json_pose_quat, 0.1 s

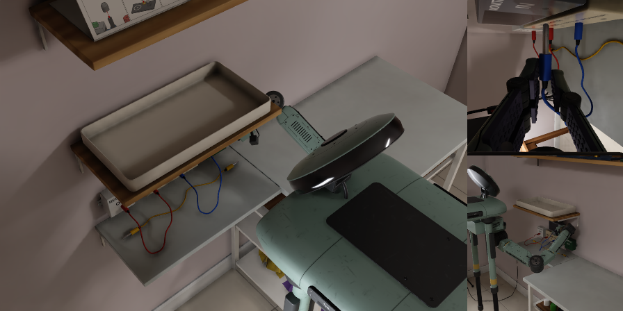R 697 -83 178, 21 88 -43, 0 -44 -90, 13. Base. Camera -290 664 1412, 53 -45 -71, -65 -76 0
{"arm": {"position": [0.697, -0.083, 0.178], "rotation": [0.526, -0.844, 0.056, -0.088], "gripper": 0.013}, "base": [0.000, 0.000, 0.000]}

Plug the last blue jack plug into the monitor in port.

{"arm": {"position": [0.707, -0.083, 0.178], "rotation": [0.528, -0.843, 0.046, -0.089], "gripper": 0.000}}
